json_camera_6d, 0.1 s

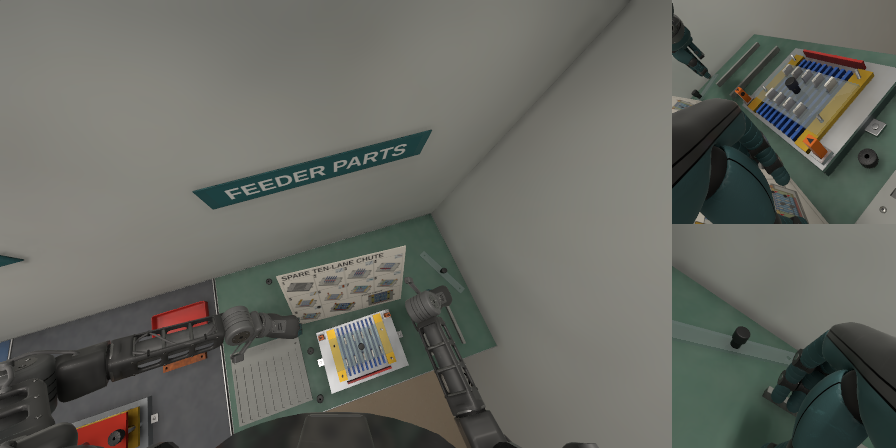R 344 261 860, 1 35 94, 96 -27 9, 34, tips 15 22 124, 23 71 125, 7 72 125, -10 40 66. L -150 349 779, 0 36 93, -100 -5 2, 18, tips 15 -24 124, 15 -70 126, 7 -44 74, -10 -40 66. Base. Head 0 69. Camera 992, 0 -36 -93
{"right": {"position": [0.344, 0.261, 0.860], "rotation": [-0.283, -0.897, 0.339, 0.959, -0.270, 0.088], "gripper": 0.034, "thumb": [0.015, 0.022, 0.124], "index": [0.023, 0.071, 0.125], "middle": [0.007, 0.072, 0.125], "ring": [-0.010, 0.040, 0.066]}, "left": {"position": [-0.150, 0.349, 0.779], "rotation": [-0.052, 0.933, -0.356, -0.999, -0.050, 0.016], "gripper": 0.018, "thumb": [0.015, -0.024, 0.124], "index": [0.015, -0.070, 0.126], "middle": [0.007, -0.044, 0.074], "ring": [-0.010, -0.040, 0.066]}, "base": [0.000, 0.000, 0.000], "head": [0.000, 1.201]}

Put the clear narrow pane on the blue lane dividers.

{"right": {"position": [0.386, 0.228, 0.874], "rotation": [-0.012, -0.933, 0.359, 1.000, -0.017, -0.009], "gripper": 0.034, "thumb": [0.015, 0.022, 0.124], "index": [0.023, 0.071, 0.125], "middle": [0.007, 0.072, 0.125], "ring": [-0.010, 0.040, 0.066]}, "left": {"position": [-0.150, 0.349, 0.779], "rotation": [-0.052, 0.933, -0.356, -0.999, -0.049, 0.017], "gripper": 0.018, "thumb": [0.015, -0.024, 0.124], "index": [0.015, -0.070, 0.126], "middle": [0.006, -0.044, 0.074], "ring": [-0.010, -0.041, 0.065]}, "base": [0.000, 0.000, 0.000], "head": [0.002, 1.198]}
